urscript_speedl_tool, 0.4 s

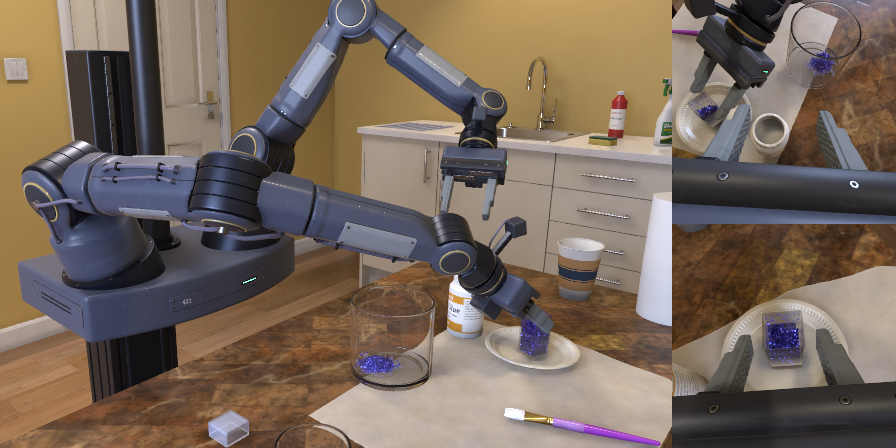R 315 387 870, 68 65 34, 45 -1 -89, 57. L 226 239 984, -26 70 -66, -93 0 36, 59. Camera 457, 0 26 97, 100 -1 0

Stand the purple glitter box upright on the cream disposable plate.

speedl(in_tool([0.056, -0.001, -0.186, 0.00, 0.00, 0.01]), a=5) # right
rq_move(96) # right
speedl(in_tool([0.000, 0.000, 0.000, 0.00, 0.00, 0.00]), a=5) # left
rq_move(117) # left
